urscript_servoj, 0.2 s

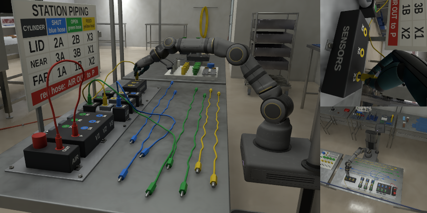R joints 27 35 12 58 27 39 -91, 679 -160 79, 51 -39 -77, 70 71 10, 1, tips 12 29 104, 13 48 106, 6 38 52. Torso joints 350. Base. Camera 296 1127 357, 20 -93 -31, -98 -21 0
servoj([0.4795, 0.6083, 0.2173, 1.0176, 0.4664, 0.6774, -1.5957])
rq_move(250)
set_thumb([0.012, 0.029, 0.104])
set_index([0.013, 0.048, 0.106])
set_middle([0.006, 0.038, 0.052])
set_torso([0.350])
set_base([0.000, 0.000, 0.0000])

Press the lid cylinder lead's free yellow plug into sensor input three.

servoj([0.5048, 0.6079, 0.2379, 1.0648, 0.4904, 0.6451, -1.6366])
rq_move(255)
set_thumb([0.017, 0.060, 0.089])
set_index([0.020, 0.016, 0.087])
set_middle([0.006, 0.038, 0.053])
